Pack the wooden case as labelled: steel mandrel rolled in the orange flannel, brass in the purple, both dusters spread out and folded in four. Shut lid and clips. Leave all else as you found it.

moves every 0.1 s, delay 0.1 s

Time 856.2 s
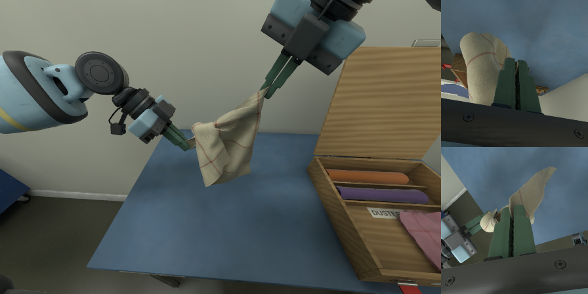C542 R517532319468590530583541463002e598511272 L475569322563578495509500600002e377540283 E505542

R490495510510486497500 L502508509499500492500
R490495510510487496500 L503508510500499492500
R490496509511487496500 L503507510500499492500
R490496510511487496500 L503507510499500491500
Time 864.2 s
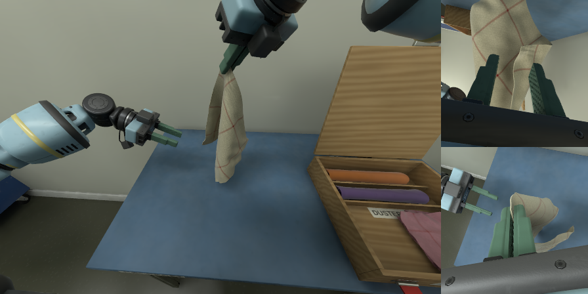C542 R498526335456574551586518548002e588513279 L464575339591541493508500600036e372560278 E505542

hold
hold
hold
hold
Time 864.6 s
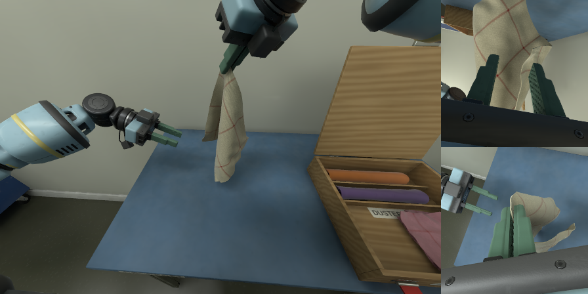C542 R498526335456574551586518548002e588513279 L464575339591541493508500600036e372560278 E505542

hold
hold
hold
hold
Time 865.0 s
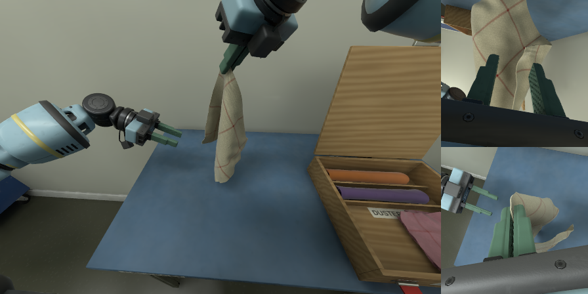C542 R498526335456574551586518548002e588513279 L464575339591541493508500600036e372560278 E505542

hold
hold
hold
hold
